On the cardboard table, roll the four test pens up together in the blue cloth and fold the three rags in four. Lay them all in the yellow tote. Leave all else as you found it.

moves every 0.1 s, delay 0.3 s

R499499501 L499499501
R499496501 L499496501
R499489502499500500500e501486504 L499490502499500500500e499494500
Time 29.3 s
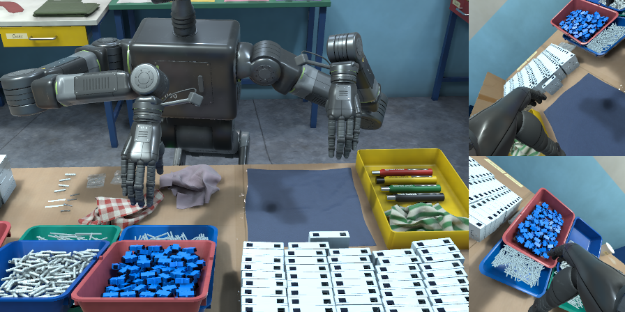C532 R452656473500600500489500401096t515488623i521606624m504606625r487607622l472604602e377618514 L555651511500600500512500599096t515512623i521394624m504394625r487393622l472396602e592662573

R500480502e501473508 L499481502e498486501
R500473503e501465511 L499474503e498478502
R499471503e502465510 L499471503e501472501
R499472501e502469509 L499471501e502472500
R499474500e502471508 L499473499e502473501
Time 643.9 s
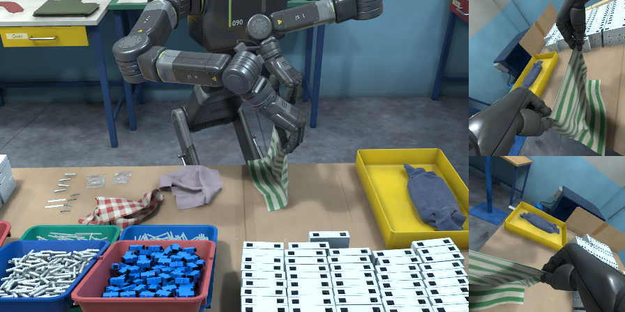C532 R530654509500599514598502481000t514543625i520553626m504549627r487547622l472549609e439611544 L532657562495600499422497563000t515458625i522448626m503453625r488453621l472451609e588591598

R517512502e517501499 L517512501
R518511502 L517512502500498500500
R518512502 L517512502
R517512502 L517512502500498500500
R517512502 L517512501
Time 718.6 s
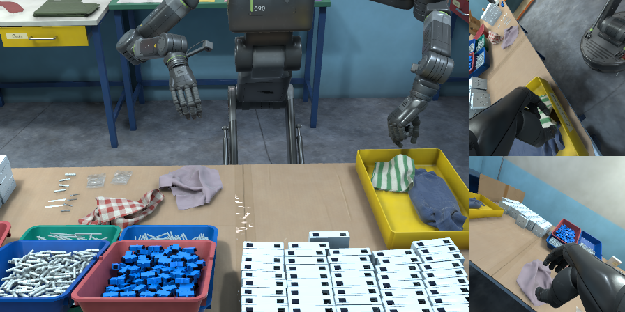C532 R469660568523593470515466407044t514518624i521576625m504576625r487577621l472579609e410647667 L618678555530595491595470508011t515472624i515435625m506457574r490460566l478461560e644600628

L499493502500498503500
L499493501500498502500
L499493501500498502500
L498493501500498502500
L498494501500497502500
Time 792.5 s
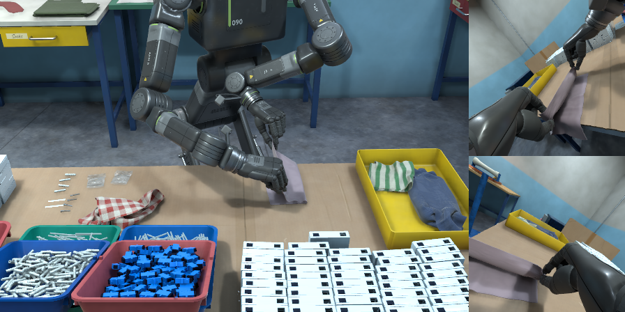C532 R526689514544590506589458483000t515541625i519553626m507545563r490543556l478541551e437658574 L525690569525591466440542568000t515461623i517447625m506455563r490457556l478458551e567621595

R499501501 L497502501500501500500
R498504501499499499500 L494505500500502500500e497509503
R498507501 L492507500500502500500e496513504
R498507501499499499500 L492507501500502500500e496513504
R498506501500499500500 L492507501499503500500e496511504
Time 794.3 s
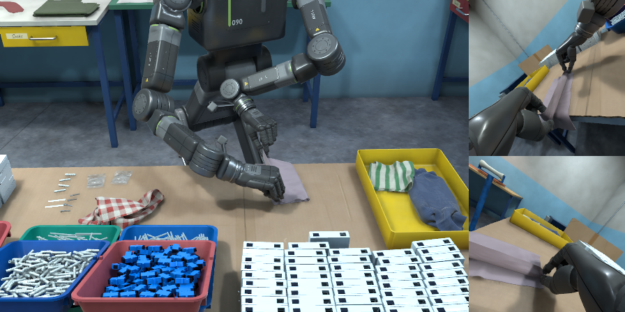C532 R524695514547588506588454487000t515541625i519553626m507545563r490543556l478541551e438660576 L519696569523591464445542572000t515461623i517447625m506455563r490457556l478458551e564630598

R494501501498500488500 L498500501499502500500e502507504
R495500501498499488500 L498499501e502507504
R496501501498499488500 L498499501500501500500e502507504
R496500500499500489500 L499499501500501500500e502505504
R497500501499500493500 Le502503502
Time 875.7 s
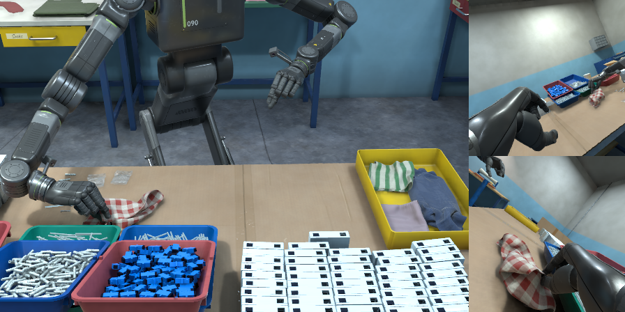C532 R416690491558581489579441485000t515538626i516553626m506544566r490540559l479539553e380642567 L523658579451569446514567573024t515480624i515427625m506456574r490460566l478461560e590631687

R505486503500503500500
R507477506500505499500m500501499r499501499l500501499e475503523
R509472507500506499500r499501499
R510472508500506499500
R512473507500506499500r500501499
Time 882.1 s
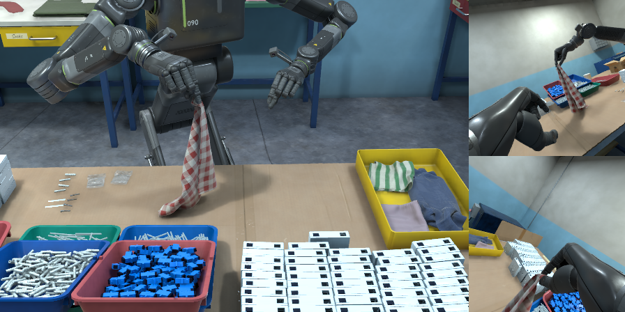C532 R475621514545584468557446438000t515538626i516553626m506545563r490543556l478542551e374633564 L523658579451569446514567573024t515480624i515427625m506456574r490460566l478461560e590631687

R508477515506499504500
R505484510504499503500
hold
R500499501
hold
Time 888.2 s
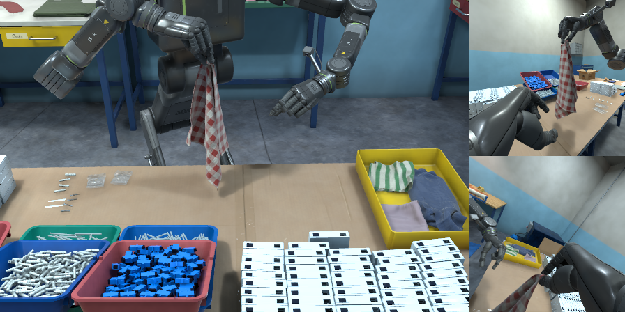C532 R481605532544590503588458477000t515538626i516553626m506545563r490543556l478542551e384624553 L525657558423564496529541586022t515479624i515427626m506457575r490460566l479461560e596614648

R501498510500487500500 L492500486507505505500
R501498510500487500500 L492500485507504505500
R501499510500486500500 L491500486507504504500
R501499510500486500500 L491501486507504504500
R501498511500487500500 L492500486507504505500
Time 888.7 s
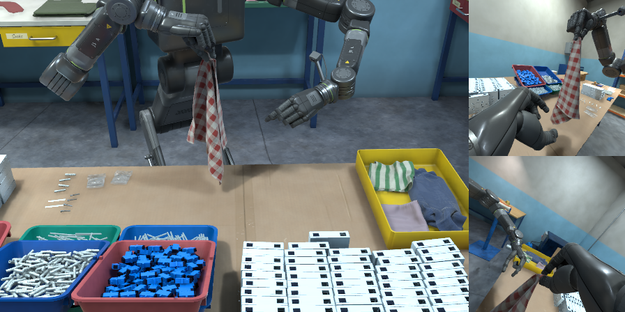C532 R482605536542590512591458495000t515538626i516553626m506545563r490543556l478542551e388625551 L521657552418557509533533588022t515479624i515427626m506457575r490460566l479461560e591615635

R501498511500487500500 L492501485508504505500
R502498510500487500500 L491501486508505505500
R502499510500487500500 L491500486507505505500
R502499510500487500500 L491501486507504505500
R501498511500486500500 L491501486507504505500
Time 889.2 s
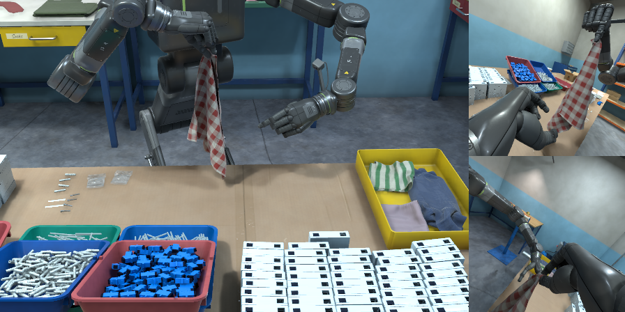C532 R482605541539590522589458517000t515538626i516553626m506545563r490543556l478542551e394625549 L517658544415548523537524590022t515479624i515427626m506457575r490460566l479461560e583617623

R501498511500487500500 L491501487507504505500
R502499510500487500500 L492501487507504504500
R501499507 L495500492504503502500
R501498503500497500500
R500498502 L500498501500500500500
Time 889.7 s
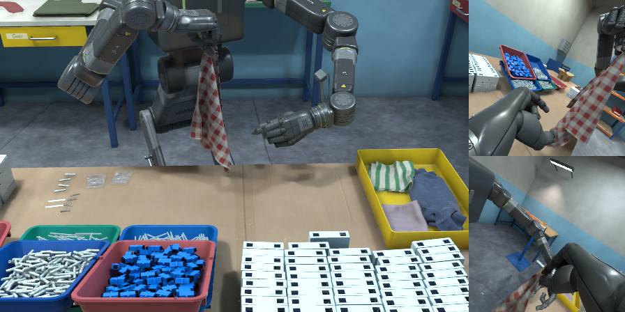C532 R483605546533590530582458537000t515538626i516553626m506545563r490543556l478542551e401625547 L512658537414536535543516589022t515479624i515427626m506457575r490460566l479461560e571620611

hold
hold
hold
hold
hold
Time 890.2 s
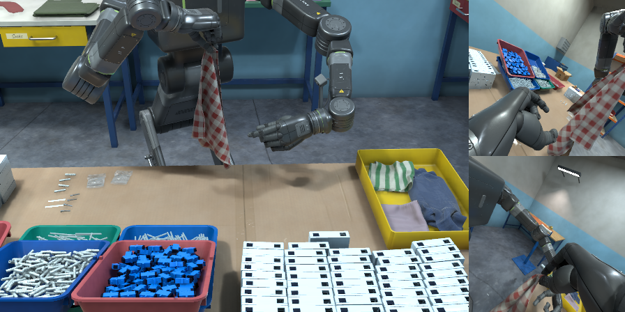C532 R483604547531590532580457542000t515538626i516553626m506545563r490543556l478542551e402625547 L511658536414534538544514589022t515479624i515427626m506457575r490460566l479461560e569620609

R500499502 L500498503
R500499503
hold
hold
hold
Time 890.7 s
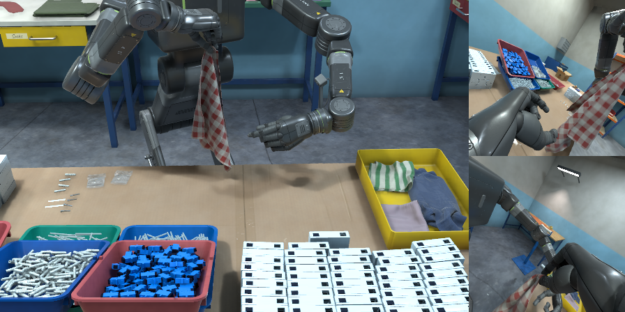C532 R483604547531590532580457541000t515538626i516553626m506545563r490543556l478542551e402625547 L511658536414534538544514589022t515479624i515427626m506457575r490460566l479461560e570620610

hold
hold
hold
hold
hold
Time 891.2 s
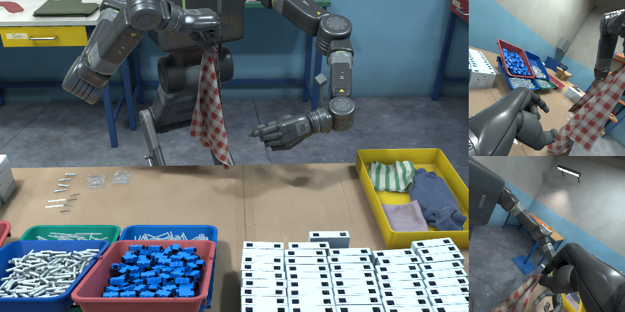C532 R483604548531590532580457541000t515538626i516553626m506545563r490543556l478542551e402625547 L511658536414534538544514589022t515479624i515427626m506457575r490460566l479461560e570620610

hold
hold
hold
hold
hold
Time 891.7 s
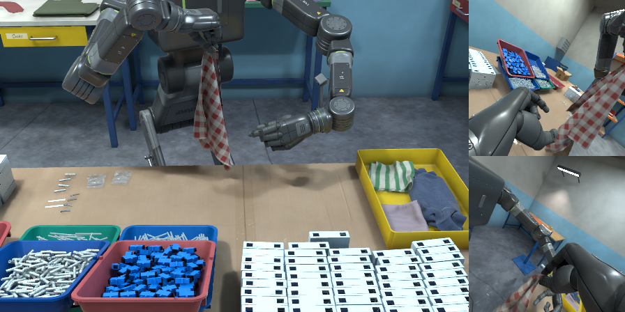C532 R483604548531590532580457541000t515538626i516553626m506545563r490543556l478542551e402625547 L511658536414534538544514589022t515479624i515427626m506457575r490460566l479461560e570620610

hold
hold
hold
hold
hold
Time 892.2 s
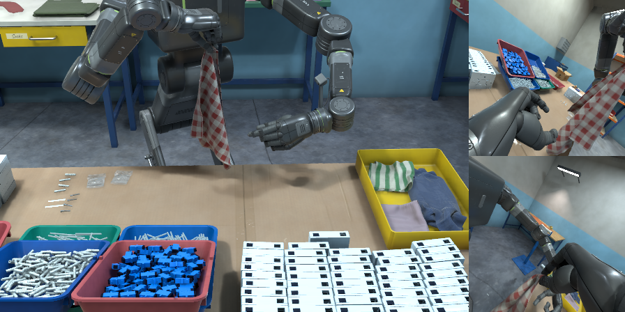C532 R483604548531590532580457541000t515538626i516553626m506545563r490543556l478542551e402625547 L511658536414534538544514589022t515479624i515427626m506457575r490460566l479461560e570620610

hold
hold
hold
hold
hold
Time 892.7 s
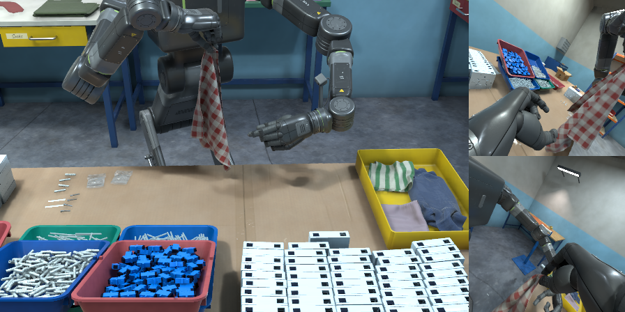C532 R483604548531590532580457541000t515538626i516553626m506545563r490543556l478542551e402625547 L511658536414534538544514589022t515479624i515427626m506457575r490460566l479461560e570620610

hold
hold
hold
hold
hold
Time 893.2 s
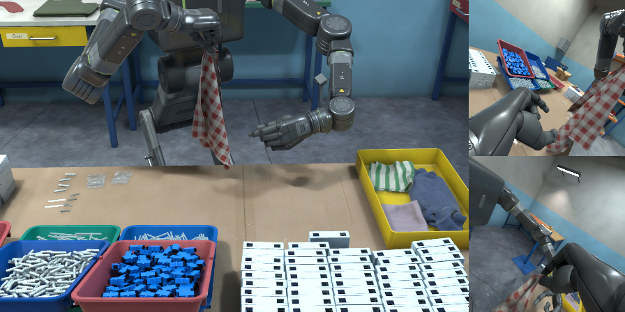C532 R483604548531590532580457541000t515538626i516553626m506545563r490543556l478542551e402625547 L511658536414534538544514589022t515479624i515427626m506457575r490460566l479461560e570620610

L489498496501500502500t500496500i500505500
L478497491502500503500t500495499i500506499m500500499r500500499
L470496488502501504500t500498500i500503499
R499499501 L472496488502501503500t500497500i500504499
L473497489502501503500t501493499i501508499m500500498r500500498l500499498
L474498492503500503500t500499500i500500501m500500501r500500501l500499500
L474500498503500503500t500502501r500500501l500500501
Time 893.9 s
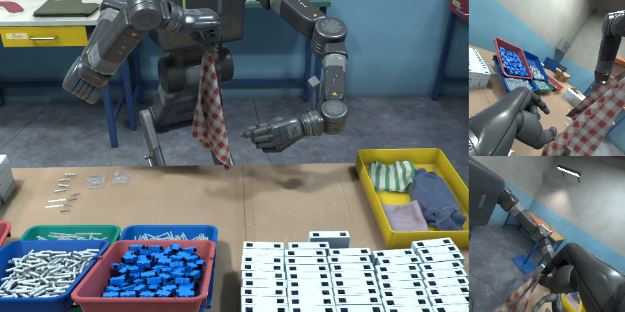C532 R483604548531590532580457541000t515538626i516553626m506545563r490543556l478542551e402625547 L501657531413529540545513589016t515475624i515432625m506457574r490460566l479461560e562621605

L476502505502500503500i499495501
L477503509502500503500t500502500
L479503512502500502500
L480503512501500502500
L482504511
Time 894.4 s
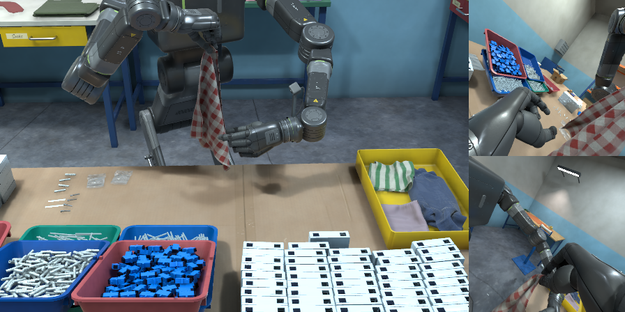C532 R483604548531590532580457541000t515538626i516553626m506545563r490543556l478542551e402625547 L489658530412523541545512589015t515474625i515432626m506457575r490460566l479461560e556624602

L484503509500500501500
L486502508
L488502508
L489502507
L490501506
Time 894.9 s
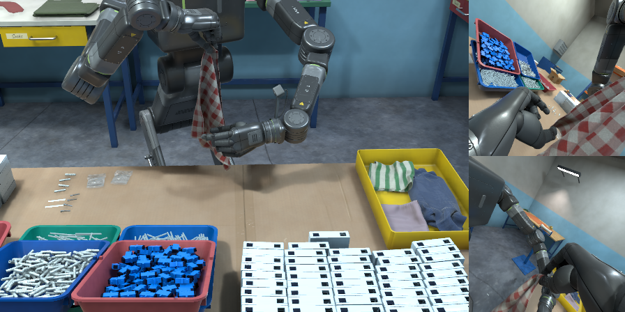C532 R483604548531590532580457541000t515538626i516553626m506545563r490543556l478542551e402625547 L479660535411520542544511589016t515475624i515432626m506457575r490460566l479461560e557627604

L491500506
L495500504
hold
hold
hold
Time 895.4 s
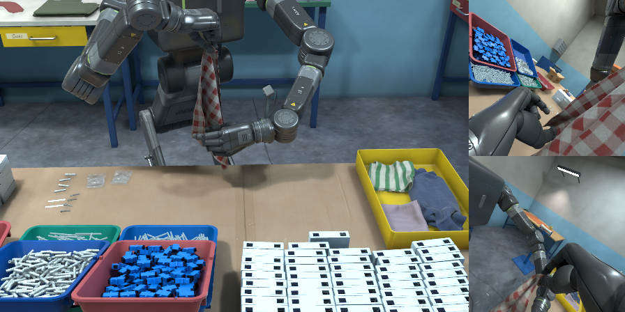C532 R483604548531590532580457541000t515538626i516553626m506545563r490543556l478542551e402625547 L474661538411520542544511589016t515475624i515432626m506457575r490460566l479461560e557628605

hold
hold
hold
hold
hold
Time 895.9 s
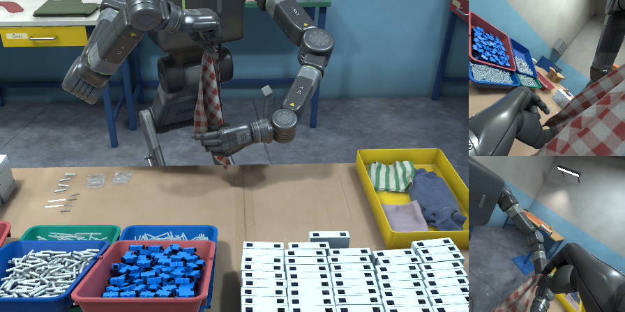C532 R483604548531590532580457541000t515538626i516553626m506545563r490543556l478542551e402625547 L474661538411520542544511589016t515475624i515432626m506457575r490460566l479461560e557628605

hold
hold
hold
hold
hold
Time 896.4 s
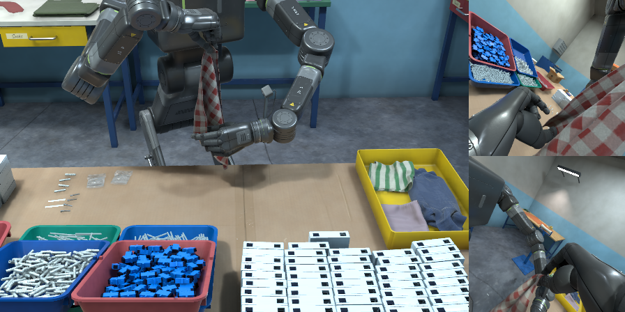C532 R483604548531590532580457541000t515538626i516553626m506545563r490543556l478542551e402625547 L474661538411520542544511589016t515475624i515432626m506457575r490460566l479461560e557628605

L503498503t500498500i500504499
L505497504501500499500m500500499l500500499
L506497505t501494499i501508498m500500498r500500498l500500498
L505497505t500496500i500504500m499500500r499500500l500500499
Lm500500501r499500500
Lt499498501m500500501r500500501l500500501
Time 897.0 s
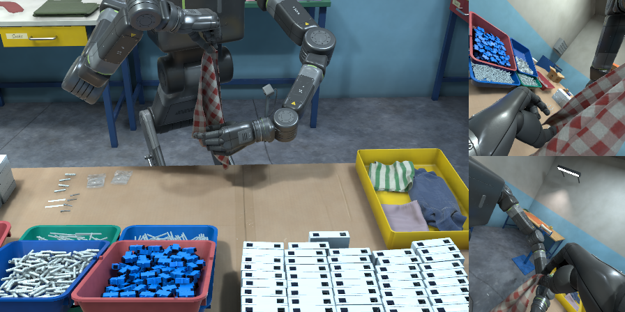C532 R483604548531590532580457541000t515538626i516553626m506545563r490543556l478542551e402625547 L475660539412521542544510589011t515472624i515436625m507457574r490460566l479461559e559627605

Lt500499500i500501500
Lt500494498i501507498m500500498r500500498l501500499
Lt500496500i500504500m500499500r500499500l501500500
Lt500498500i500501500
Lt500495499i500503499m500500499r500500499l500500499
Lt501488496i502510496m500500497r500500497l500500497
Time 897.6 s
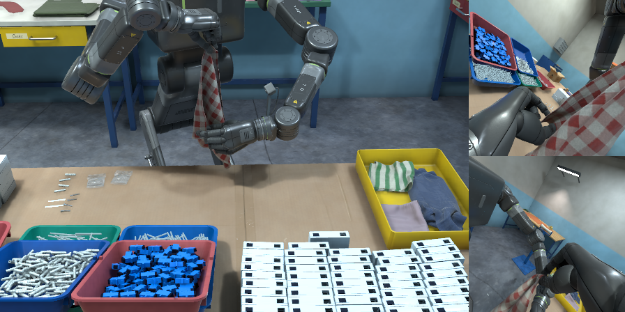C532 R483604548531590532580457541000t515538626i516553626m506545563r490543556l478542551e402625547 L476660539412521542544510589002t515466623i516442624m506457573r490460565l479461559e559627606

hold
Lm500500497r500500497l501499497
Li501506498m500500497r500500497
Lm500500497l501499498
Lm500500497r500500497l500500498
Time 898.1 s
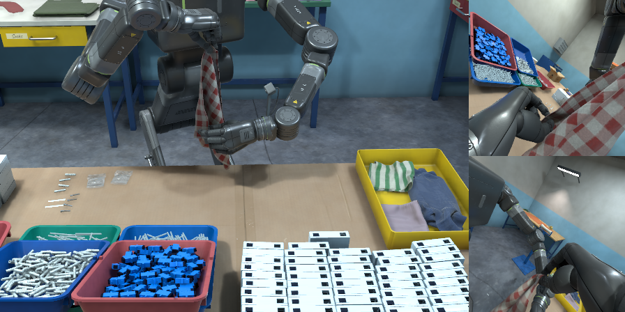C532 R483604548531590532580457541000t515538626i516553626m506545563r490543556l478542551e402625547 L476660539412521542544510589000t516460622i517446623m506456571r490460563l479461556e559627606

Lm500500497l500500498
Li501507498m500500497r500499497l500500498
Lm500500497l500499498
Lm500500497
Lm500499498r500499499
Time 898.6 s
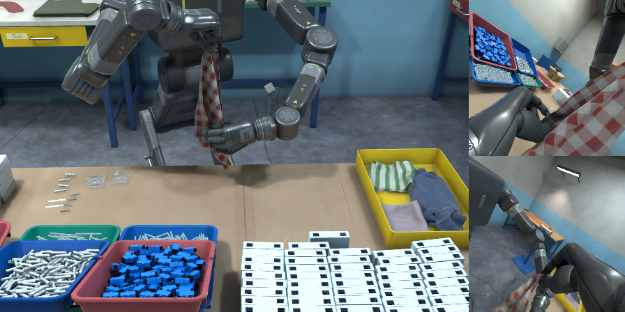C532 R483604548531590532580457541000t515538626i516553626m506545563r490543556l478542551e402625547 L476660539412521542544510589000t516460622i517446623m507456566r490460559l479460553e559627606

Ll500499499
Lr499499499
Lt500492498r499499499
hold
Li501507497
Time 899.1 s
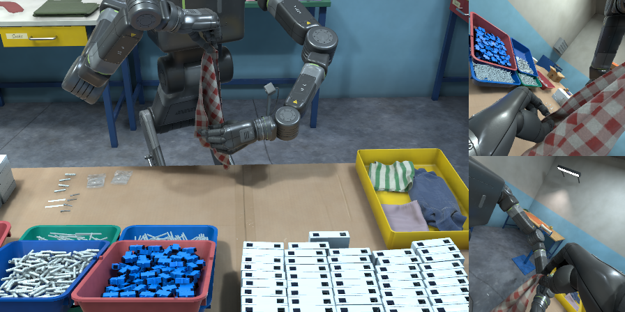C532 R483604548531590532580457541000t515538626i516553626m506545563r490543556l478542551e402625547 L476660539412521542544510589000t516461623i517446624m507455563r490458556l478458551e559627606

Lt500491497i501508497
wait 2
R497500501 L509497501499495499500
R494501501499500500500 L516495500498490498500
R492501502 L521494499497488497500
R492501503499500500500 L519494499497488497500
R491502502499500500500 L519495498497488497500
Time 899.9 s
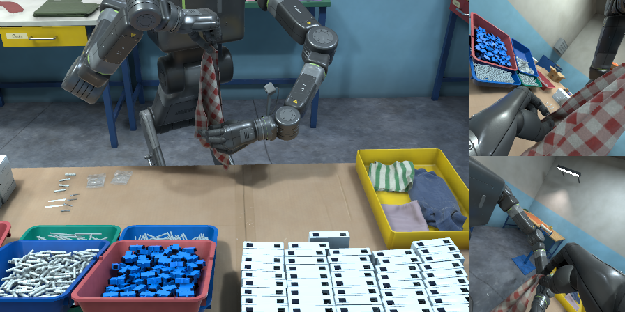C532 R482605547531590532580457541000t515538626i516553626m506545563r490543556l478542551e401625547 L478660539410522538541510591000t516460623i516446624m507455563r490457556l478458551e564627609

R491502501499499500500 L519495499498487497500
R492501501499499500500 L518495499498488498500
R492501501498500500500 L518494500498488497500
R491502501 L516494503498488496500
R490503500499500499500 L515492507498488496500
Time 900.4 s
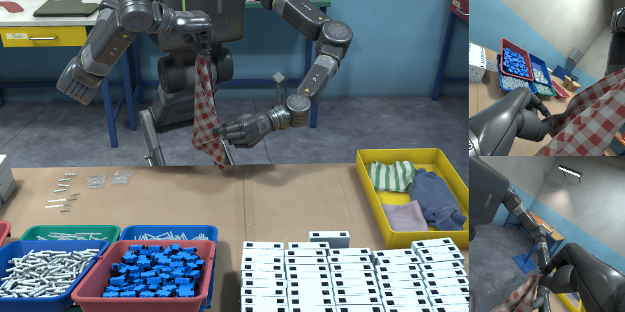C532 R477606548531590530580458543000t515538626i516553626m506545563r490543556l478542551e397626549 L488658537405528516520512597000t516460623i516446624m507455563r490457556l478458551e574626617

R490503500499499499500 L513492510499488496500
R491503500498500500500 L512491510499488495500
R491503500 L512491510500489495500
R490503500498500500500 L512492511500489495500
R490504499 L512492511499488495500
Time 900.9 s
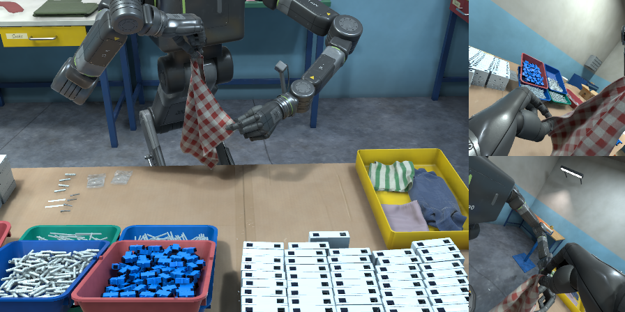C532 R472608547532591528580458544000t515538626i516553626m506545563r490543556l478542551e393627551 L496655539407536493498515599000t516460623i516446624m507455563r490457556l478458551e583623627

R490504500498500500500 L511492511499488495500
R490503500 L511492511499489496500
R491502500 L510492510500490496500
R494502500499500500500 L506495507500493497500
hold
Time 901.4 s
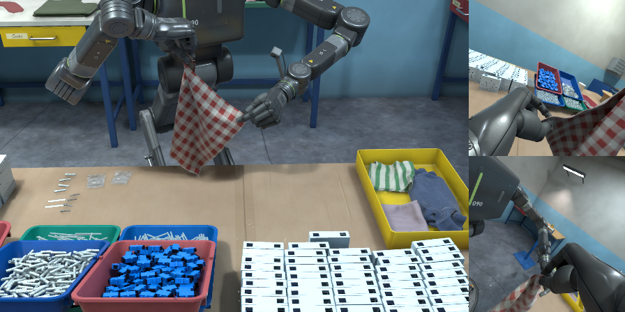C532 R468610546532591525580460545000t515538626i516553626m506545563r490543556l478542551e388628553 L502651542413543476481517597000t516460623i516446624m507455563r490457556l478458551e589620636

L501499501
hold
L500499501
hold
hold
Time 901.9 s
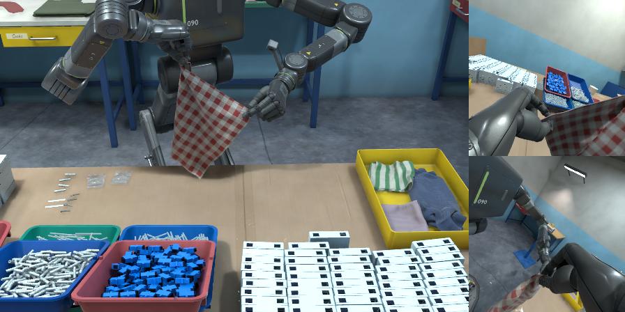C532 R465611546532591524580460545000t515538626i516553626m506545563r490543556l478542551e387629554 L504650544417546468474517595000t516460623i516446624m507455563r490457556l478458551e590619638

hold
hold
hold
hold
hold
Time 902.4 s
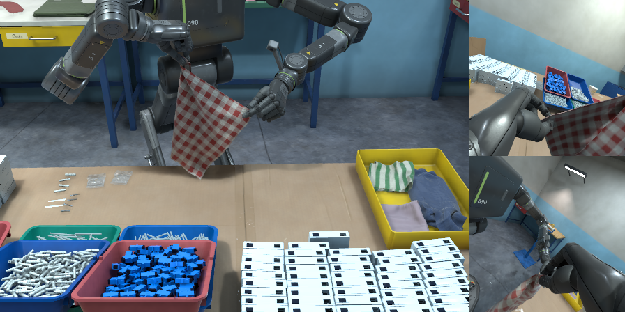C532 R465611546532591524580460545000t515538626i516553626m506545563r490543556l478542551e387629554 L504650544417546469474517595000t516460623i516446624m507455563r490457556l478458551e590619637

hold
hold
R498502501 L502493504502498496500
R495505500499501500500 L503488507504495492500
R493507499498501500500 L505484509504494489500e506460491
R493507499 L504486510505494490500e505460492
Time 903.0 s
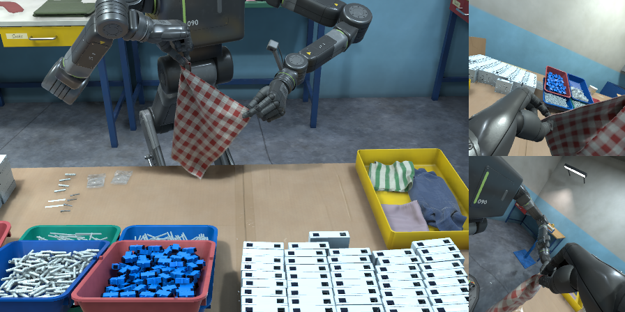C532 R465611546532591524580460545000t515538626i516553626m506545563r490543556l478542551e387629554 L504650544417546469474517595000t516460623i516446624m507455563r490457556l478458551e591618637

R494507498498500500500 L505486509505494490500
R494507498498500500500 L505486509505495490500
R494507499498501500500 L504486509505495489500
R494507499498501500500 L504486509505495489500
R494507499498501500500 L503486508505495490500
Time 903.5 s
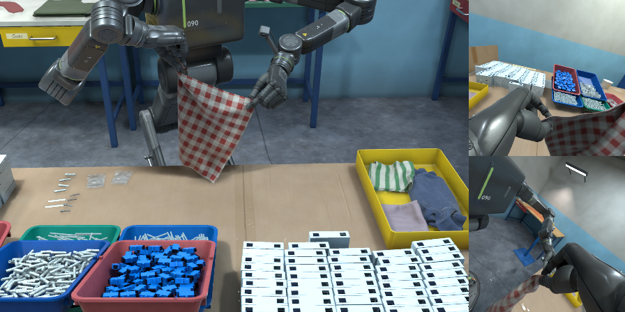C532 R462615545533592522580461545000t515538626i516553626m506545563r490543556l478542551e383630556 L507644548430562465466515593000t516460623i516446624m507455563r490457556l478458551e593599633

R495507499 L503486506505496490500
R497507499499500501500e497502503 L501486505506499489500e491463491
R498506498499500501500e495499502 L500486503507502489500e489461492
R498506498 L499486502507503490500e487461493
R498506498 L499486501507503490500
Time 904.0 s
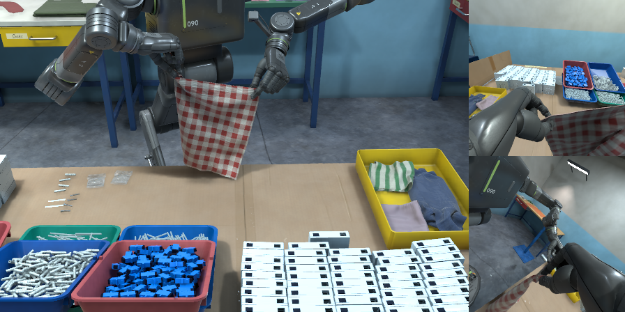C532 R459620544533593519581462545000t515538626i516553626m506545563r490543556l478542551e380632559 L510638551446577466462514591000t516460623i516446624m507455563r490457556l478458551e590583630

R499505498499500501500 L499486501507503490500
R499505498 L499486501507503490500
R499505498 L499487501507503490500
R498506499 L499487501506503489500
R498506499500500501500 L499486501506503490500
